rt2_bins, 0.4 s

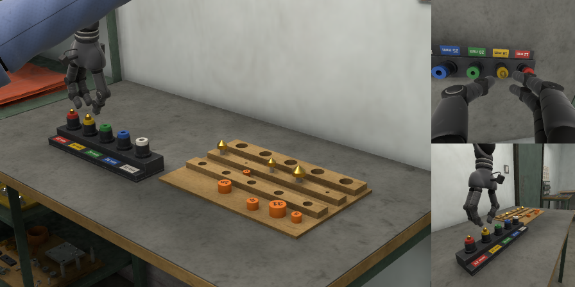R 608 142 128, 0 15 -99, -11 98 15, 31, tips 0 -28 177, 15 27 178, -15 24 177. Camera -223 -1445 751, 57 72 -39, 78 -63 -4

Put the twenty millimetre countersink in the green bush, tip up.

0 142 93 133 126 128 128 200 128 128 128 128 128 128 128 129 128
